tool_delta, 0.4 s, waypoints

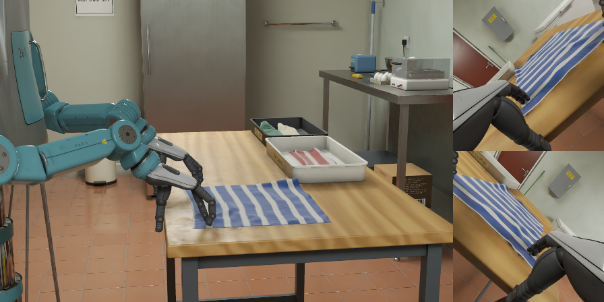R -91 428 1292, 12 99 2, 98 -12 13, 90, tips 15 -7 124, 21 97 127, 4 97 125. L -127 429 1567, 12 99 2, -98 12 -13, 89, tips 15 6 124, 21 -96 125, 4 -99 125. Base. Camera 437, 0 21 98, 100 1 0

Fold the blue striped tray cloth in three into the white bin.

R499493505490499500492t500506500i501499498m500495500 L501507503511500500493t500498501i500507500m500507500
